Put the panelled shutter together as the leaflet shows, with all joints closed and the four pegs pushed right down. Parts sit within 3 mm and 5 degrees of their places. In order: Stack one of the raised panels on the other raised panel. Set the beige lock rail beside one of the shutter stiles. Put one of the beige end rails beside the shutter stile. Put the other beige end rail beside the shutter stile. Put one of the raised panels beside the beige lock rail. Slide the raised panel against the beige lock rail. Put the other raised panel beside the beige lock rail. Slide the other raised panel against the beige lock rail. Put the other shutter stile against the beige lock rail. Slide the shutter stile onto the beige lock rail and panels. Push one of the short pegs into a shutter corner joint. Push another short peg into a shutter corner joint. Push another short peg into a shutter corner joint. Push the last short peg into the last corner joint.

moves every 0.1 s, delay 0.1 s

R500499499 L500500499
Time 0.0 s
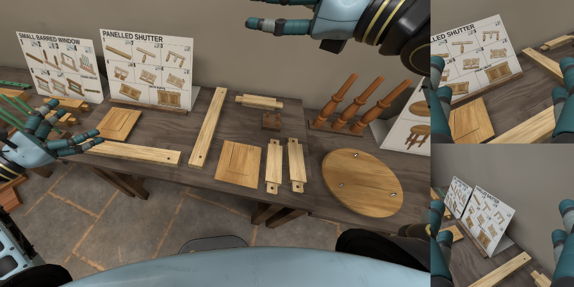C556 R529518337437507578577492563112t519434631i519566631m481566631r481434631e616565271 L413575319553507584581526447112t519566631i519434631m481434631r481566631e422611220

R500497499 L500497499
R500491499e500492500 L500491499e500492500
R500483498e500483499 L500483499e500483500
R500474498e500476500 L500474499e500476500
R500468498e499471503 L500468498e497473502
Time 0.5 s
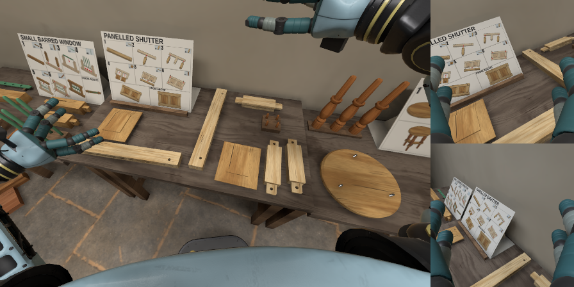C556 R529518337437507578577492563112t519434631i519566631m481566631r481434631e616565271 L413574319553507584581526447112t519566631i519434631m481434631r481566631e422612220

R500469499e499472503 L500469499e497473502
R500470499e499473502 L500471499e498473501
R500472499e499474501 L500472499e499473500
R500473499e500474500 L500473499e500473500
R500474499e500474499 L500473499e501473500
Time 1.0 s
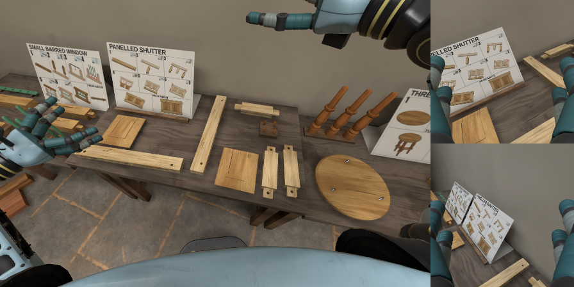C556 R529516337437507578577492563112t519434631i519566631m481566631r481434631e616565272 L413573319553507584581525447112t519566631i519434631m481434631r481566631e421612220

R500474498e501474498 L500474499e502473500
R500478498e501475496 L500478499e504473499
R500485498e501482496 L500485499e503480498
Le502490499
R500497499
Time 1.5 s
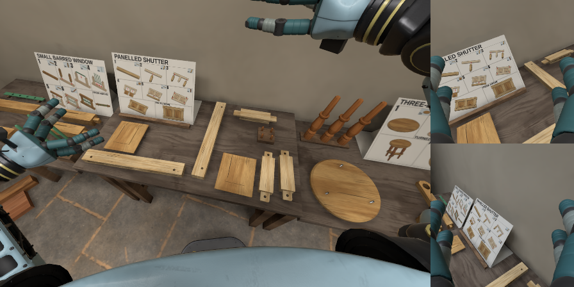C556 R529518336437507578577492563112t519434631i519566631m481566631r481434631e616565271 L413575319553507584581526447112t519566631i519434631m481434631r481566631e422612220

L500499499
hold
hold
hold
hold
B501505500
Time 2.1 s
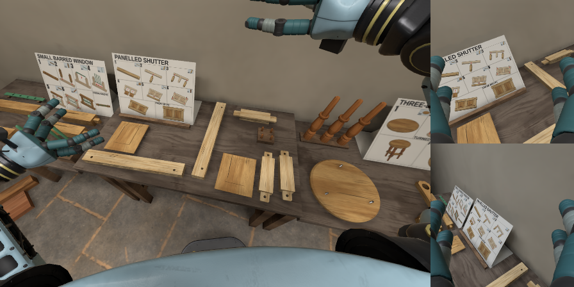C556 R529518337437507578577492563112t519434631i519566631m481566631r481434631e616565271 L413575319553507584581526447112t519566631i519434631m481434631r481566631e422611220

B503513499
B504521498
B506529498
B507536498
B509543498
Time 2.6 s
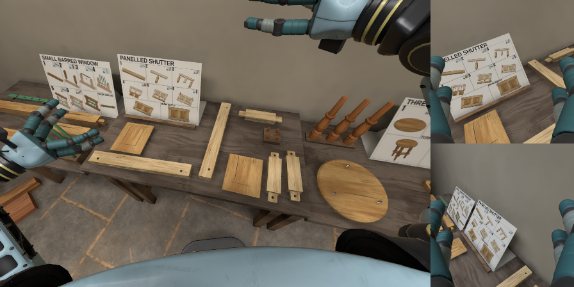C556 R529518337437507578577492563112t519434631i519566631m481566631r481434631e617565272 L412575319553507584581526447112t519566631i519434631m481434631r481566631e423611220

B510549497
B511555497
B512559497
B513562496
B513564496
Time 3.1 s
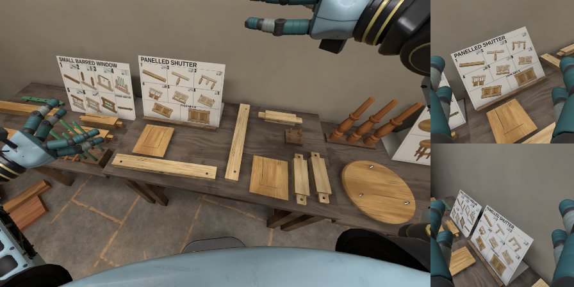C556 R529518337437507578577492563112t519434631i519566631m481566631r481434631e619565271 L413575319553507584581526447112t519566631i519434631m481434631r481566631e425611220

B513566496
B514566496
B514565496
B513563496
B512559497
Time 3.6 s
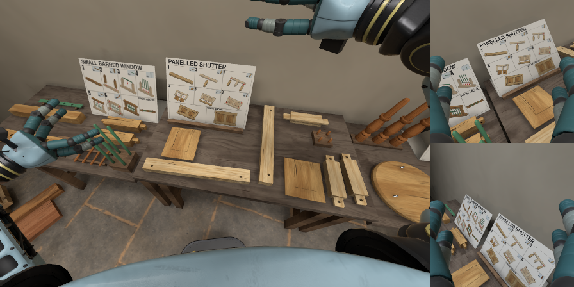C556 R529518337437507578577492563112t519434631i519566631m481566631r481434631e620565271 L413575319553507584581525447112t519566631i519434631m481434631r481566631e426611219

B511555497
B510551497
B509545497
B508538498
B507531498
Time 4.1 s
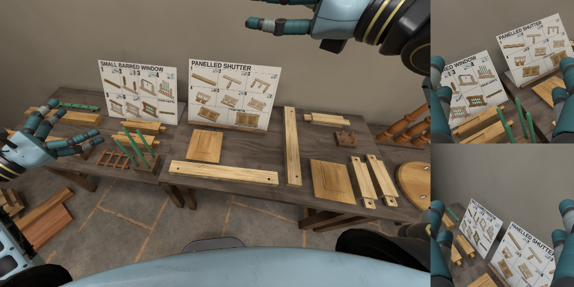C556 R529518336437507578577492563112t519434631i519566631m481566631r481434631e617565271 L413575319553507584581525447112t519566631i519434631m481434631r481566631e423611220

B505523498
B503515499
B501507500
hold
hold
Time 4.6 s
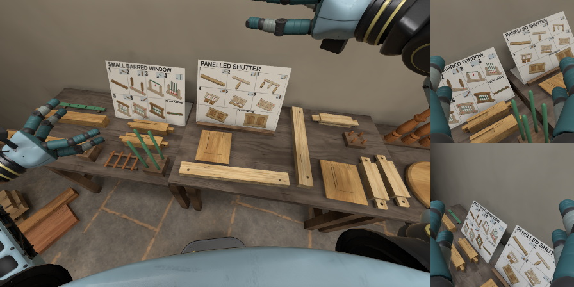C556 R529518336437507578577492563112t519434631i519566631m481566631r481434631e617565271 L413575319553507584581525447112t519566631i519434631m481434631r481566631e423611220

hold
hold
hold
hold
hold
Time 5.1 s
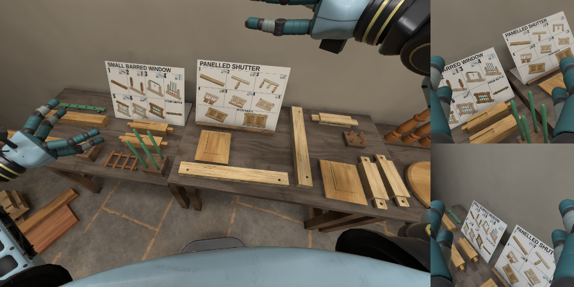C556 R529518337437507578577492563112t519434631i519566631m481566631r481434631e616565271 L413575319553507584581525447112t519566631i519434631m481434631r481566631e422611220

hold
hold
hold
hold
R499506501498501499500
R497515503496503498500
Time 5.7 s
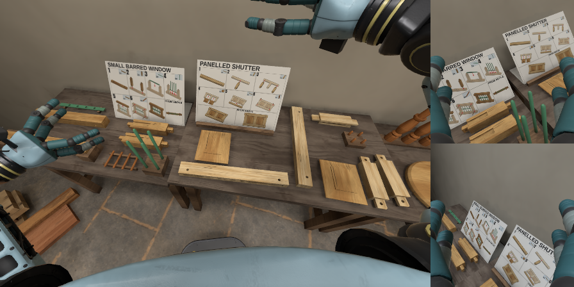C556 R529518337437507578577492563112t519434631i519566631m481566631r481434631e616565271 L413575319553507584581526447112t519566631i519434631m481434631r481566631e422611220

R494529508492506497500
R492542512489508496500
R490552516486510495500
R489558517484511494500
R489560518484512493500
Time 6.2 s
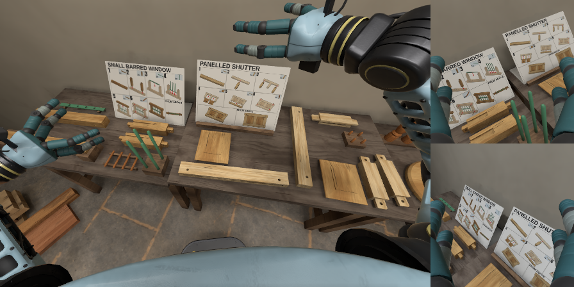C556 R526534342446521581583497556112t519434631i519566631m481566631r481434631e614567274 L413575319553507584581526447112t519566631i519434631m481434631r481566631e422611220

R489560518484512493500
R488560517484512493500
R488561516483512494500e474516518
R488561514483512495500e474516516
R488562512483512495500e473516514
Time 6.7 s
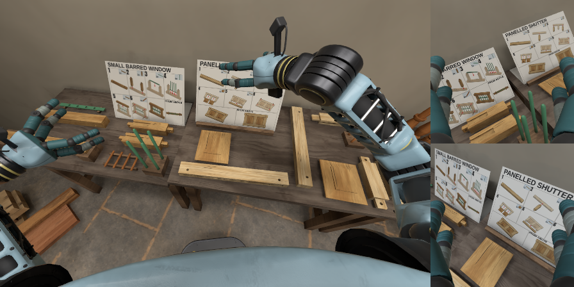C556 R522560350463545581591501541112t519434631i519566631m481566631r481434631e605574281 L413575319553507584581526447112t519566631i519434631m481434631r481566631e422611220

R487562510482512496500e472517513
R487562508482512496500
R486562506482512497500
R486562504482512498500
R485563501482512499500
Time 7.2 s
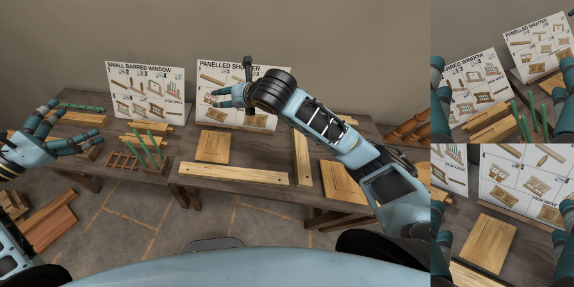C556 R517587355479567572597505524112t519434631i519566631m481566631r481434631e593582287 L413575319553507584581526447112t519566631i519434631m481434631r481566631e422611220

R485563499482512499500e472516502
R485562497483511500500e473515501
R485562496483511501500e473514500
R486563495482512501500e472515498
R486562495482512501500e470514498
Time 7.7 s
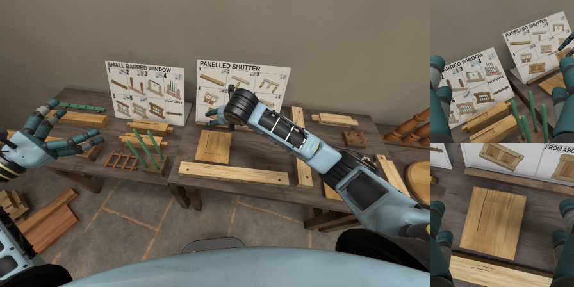C556 R511615354490583554600508505112t519434631i519566631m481566631r481434631e581589288 L413575319553507584581525447112t519566631i519434631m481434631r481566631e422611220

R486560495483512501500e469512498
R486557495484511501500e470510498
R489546495487509501500
R493533496491506501500
R497518498
